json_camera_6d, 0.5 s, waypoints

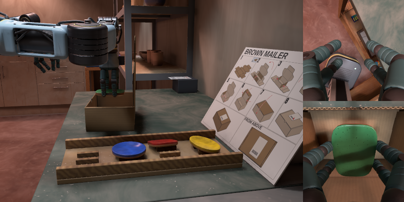R -147 -37 968, 0 97 24, -4 -24 97, 63, tips 18 -38 131, 19 41 131, -19 40 131, -19 -39 131. L -476 -157 1276, 27 89 37, 92 -13 -37, 39, tips 18 28 131, 19 -27 131, -19 -28 131, -19 28 131. Base. Camera 306, 0 -97 -24
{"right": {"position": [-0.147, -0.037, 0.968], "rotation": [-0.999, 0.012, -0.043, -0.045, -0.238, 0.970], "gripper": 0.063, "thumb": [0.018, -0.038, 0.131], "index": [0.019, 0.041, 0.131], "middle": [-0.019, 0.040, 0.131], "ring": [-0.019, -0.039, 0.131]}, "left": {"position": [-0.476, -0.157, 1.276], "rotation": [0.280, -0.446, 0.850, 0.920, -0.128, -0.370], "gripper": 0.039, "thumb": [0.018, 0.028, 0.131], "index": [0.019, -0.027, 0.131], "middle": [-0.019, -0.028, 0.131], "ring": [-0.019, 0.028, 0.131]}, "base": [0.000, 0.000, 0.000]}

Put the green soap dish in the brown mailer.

{"right": {"position": [-0.144, -0.001, 0.978], "rotation": [-0.999, 0.013, -0.042, -0.044, -0.239, 0.970], "gripper": 0.048, "thumb": [0.018, -0.020, 0.128], "index": [0.019, 0.012, 0.126], "middle": [-0.019, 0.012, 0.126], "ring": [-0.019, -0.011, 0.126]}, "left": {"position": [-0.476, -0.157, 1.277], "rotation": [0.280, -0.445, 0.851, 0.920, -0.128, -0.370], "gripper": 0.040, "thumb": [0.018, 0.028, 0.131], "index": [0.019, -0.028, 0.131], "middle": [-0.019, -0.028, 0.130], "ring": [-0.019, 0.028, 0.131]}, "base": [0.000, 0.000, 0.000]}
